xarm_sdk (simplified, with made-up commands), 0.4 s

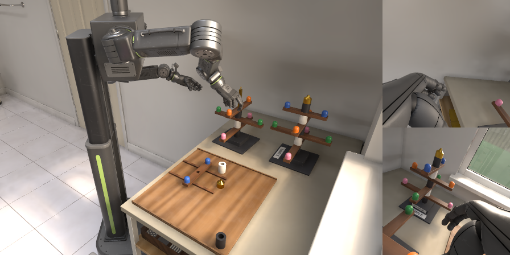R 505 -100 252, 20 23 -95, 76 -65 0, 50, tips 13 8 104, 20 70 105, 5 70 105, -8 34 55, -18 33 50. L 370 260 200, 61 -61 -51, -64 -76 16, 81, tips 13 10 103, 18 -89 104, 3 -90 105, -11 -90 102, -24 -88 86. Base. Camera 257 -1151 742, 5 87 -49, 100 -6 -1
right.set_servo_cartesian([504.6, -100.1, 252.1, 179.8, -17.9, 49.9])
right.set_gripper_position(524)
right.move_thumb(13.0, 7.8, 104.5)
right.move_index(20.3, 69.8, 105.3)
right.move_middle(5.4, 70.3, 105.5)
right.move_ring(-8.1, 34.1, 54.9)
right.move_little(-17.7, 33.1, 49.6)
left.set_servo_cartesian([369.9, 260.0, 200.2, 162.8, -58.1, -25.3])
left.set_gripper_position(850)
left.move_thumb(12.7, 10.3, 103.3)
left.move_index(17.7, -89.1, 104.2)
left.move_middle(3.3, -89.5, 105.2)
left.move_ring(-10.5, -90.1, 102.1)
left.move_little(-23.6, -87.9, 85.7)
base.move(0.0, 0.0, 0.0)

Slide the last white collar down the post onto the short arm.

right.set_servo_cartesian([469.1, -180.7, 175.8, 180.1, -23.0, 55.8])
right.move_thumb(13.1, 7.8, 104.5)
right.move_index(20.3, 70.0, 105.3)
right.move_middle(5.4, 70.4, 105.5)
right.move_ring(-8.1, 34.0, 55.7)
right.move_little(-17.8, 33.0, 49.7)
left.set_servo_cartesian([370.3, 259.4, 200.0, 163.1, -58.0, -25.5])
